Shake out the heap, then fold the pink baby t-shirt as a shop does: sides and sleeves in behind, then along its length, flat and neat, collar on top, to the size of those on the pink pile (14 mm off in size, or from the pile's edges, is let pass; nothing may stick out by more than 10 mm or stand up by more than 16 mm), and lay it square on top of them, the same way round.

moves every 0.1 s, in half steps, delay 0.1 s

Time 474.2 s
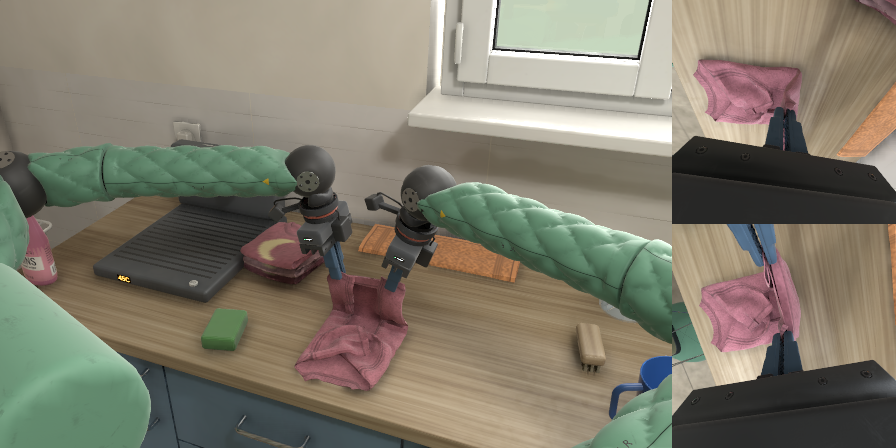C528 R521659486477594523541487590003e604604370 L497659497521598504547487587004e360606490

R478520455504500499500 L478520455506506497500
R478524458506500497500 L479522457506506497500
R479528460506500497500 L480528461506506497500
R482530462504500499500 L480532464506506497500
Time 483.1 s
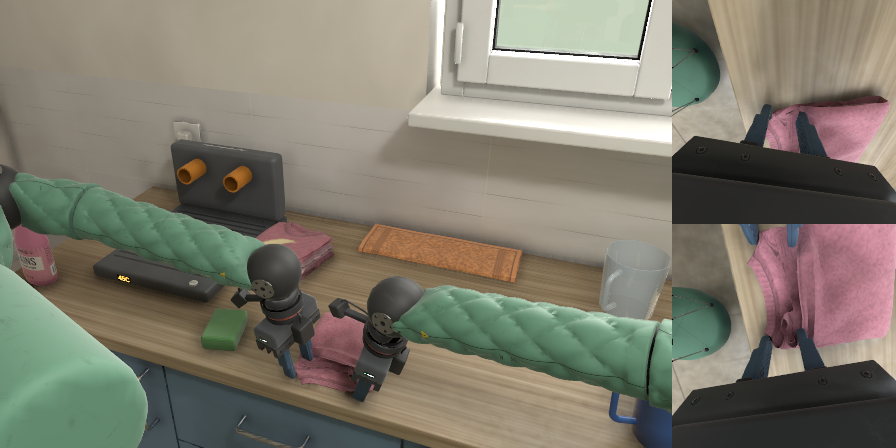C528 R507686454479594527534481592037e612613357 L480687468513598513561482577036e352612490

R500496506 L501498504
R500496503500500500494 L503498503500500500494
R500496506 L503496503
R500496506500500500497 L503498503499500501497
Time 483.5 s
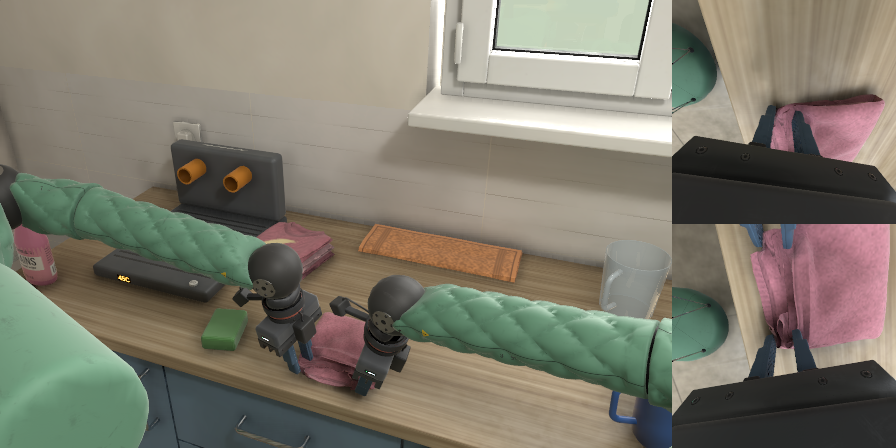C528 R508686455479594528534480592024e612613358 L481686469514598514561481577024e352612490

R500496503 L503498503
L501498501
R499498501
hold
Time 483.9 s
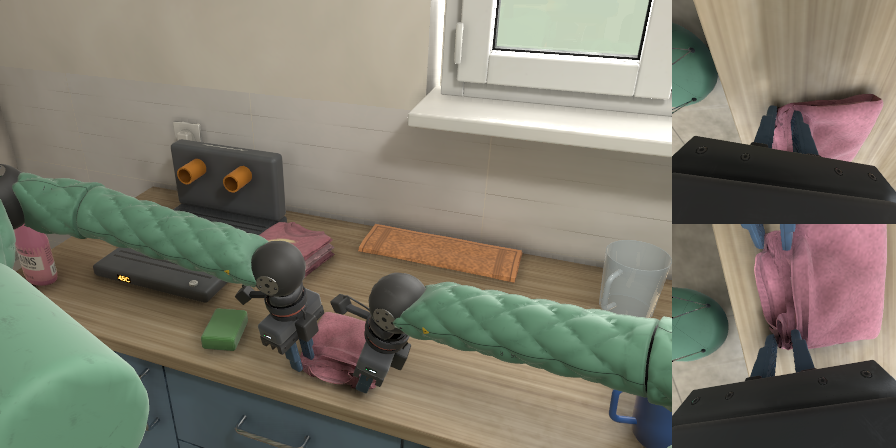C528 R508685456479594528534480592021e612613358 L481686470513598513561482577022e353612490

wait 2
R499498499500500500497 L500498500500500500497
R500498500500500500504 L500498500500500500504
R500498503 L501500501
R500498503499500499495 L500500503500500500504
